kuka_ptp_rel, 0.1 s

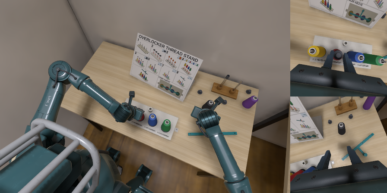R joints 93 63 -85 108 -106 77 46, 528 -301 213, 46 0 -89, 0 -100 0, 53. L joints 106 16 -108 117 -111 78 106, 423 12 151, 47 0 -88, 1 -100 0, 29. Torso joints 375. Base. Camera 181 -207 963, 37 24 -90, 46 -88 -5

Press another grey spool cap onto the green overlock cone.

R: PTP_REL {A1 -0.27, A2 0.22, A3 -0.09, A4 -0.41, A5 -0.02, A6 -0.16, A7 -0.09}
L: PTP_REL {A1 0.63, A2 0.47, A3 0.58, A4 0.07, A5 0.89, A6 0.25, A7 -0.70}
